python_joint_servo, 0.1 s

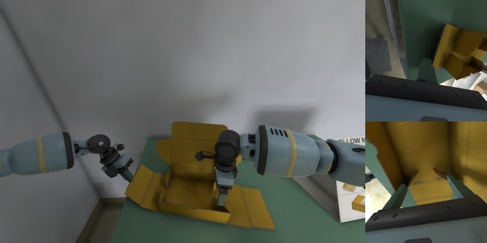R joints 119 26 -101 97 93 -80 -18, 498 -94 88, 0 0 -100, 100 -2 0, 97. L joints 117 57 -108 94 -61 60 -157, 510 263 61, -3 -49 -87, -3 -87 49, 0. Torso joints 430. Base. Camera 190 11 529, 88 10 -46, 11 -99 0
right.servo_j([2.076, 0.450, -1.769, 1.688, 1.629, -1.400, -0.320])
right.gripper.move(0.097)
left.servo_j([2.042, 0.995, -1.889, 1.639, -1.067, 1.056, -2.741])
left.gripper.move(0.000)
torso.move(0.430)
base.move(0.000, 0.000, 0.000)

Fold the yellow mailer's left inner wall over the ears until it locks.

right.servo_j([2.054, 0.449, -1.784, 1.683, 1.611, -1.382, -0.322])
right.gripper.move(0.098)
left.servo_j([2.108, 0.958, -1.900, 1.683, -1.061, 1.056, -2.653])
left.gripper.move(0.015)
